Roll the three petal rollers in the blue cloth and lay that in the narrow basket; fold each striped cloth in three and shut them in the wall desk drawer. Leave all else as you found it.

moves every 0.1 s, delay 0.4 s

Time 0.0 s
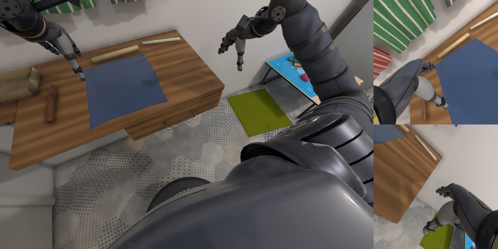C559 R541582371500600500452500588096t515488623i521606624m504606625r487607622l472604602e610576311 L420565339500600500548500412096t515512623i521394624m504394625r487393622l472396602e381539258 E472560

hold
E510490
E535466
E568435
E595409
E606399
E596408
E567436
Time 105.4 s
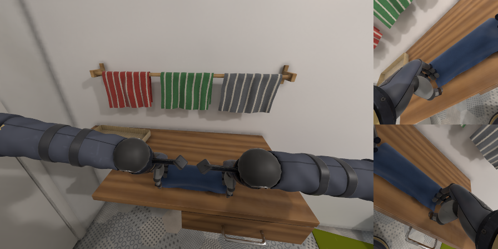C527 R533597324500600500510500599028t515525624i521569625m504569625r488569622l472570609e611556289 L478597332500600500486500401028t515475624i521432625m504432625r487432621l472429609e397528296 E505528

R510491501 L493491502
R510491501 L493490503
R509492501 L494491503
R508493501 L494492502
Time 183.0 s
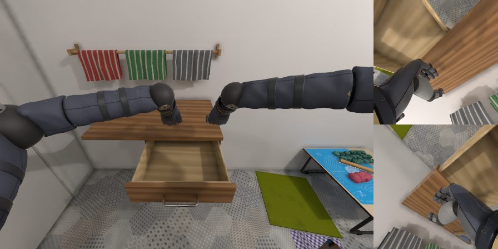C532 R533567385492514599501599486035t515522624i521572626m504572626r488573621l472575609e592516294 L483567384509514599501401513036t515479624i521428626m504428625r488427622l473425609e413538306 E500533

B535500500
B547500500
B555500500
B560500500
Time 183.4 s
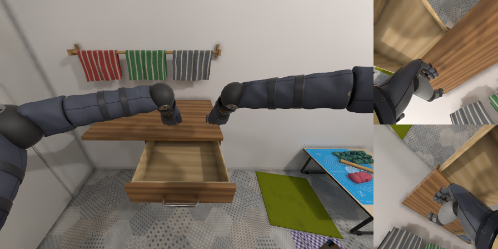C532 R533567386492513599501599487035t515522624i521572626m504572626r488573621l472575609e592516297 L483566385509513599501401513036t515479624i521428626m504428625r488427622l473425609e413538309 E500533

B560500500
B555500500
B546500500
B535500500
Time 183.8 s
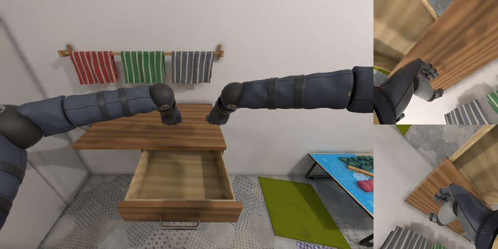C532 R533567385492514599501599486035t515522624i521572626m504572626r488573621l472575609e592516294 L483567384509514599501401513036t515479624i521428626m504428625r488427622l473425609e413538306 E500533

B521500500
hold
hold
hold
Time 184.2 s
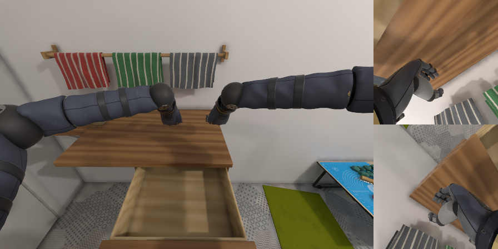C533 R533568385492514599501599486035t515522624i521572626m504572626r488573621l472575609e592516295 L483567384509514599501401514036t515479624i521428626m504428625r488427622l473425609e413538307 E500533

hold
hold
hold
hold
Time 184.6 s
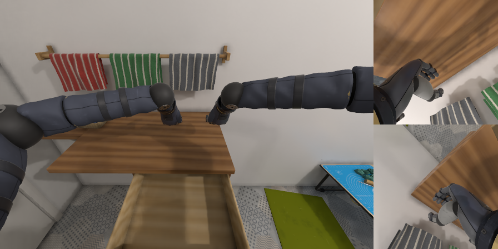C532 R533567385492514599501599486035t515522624i521572626m504572626r488573621l472575609e592516295 L483567384509513599501401513036t515479624i521428626m504428625r488427622l473425609e413538307 E500533

R500500504504500500500 L500500505504500500500
R500501511509500501500 L500501512509500499500
R499502518513500501500 L499502519513500499500
R499501521517500501500 L498502522517500498500
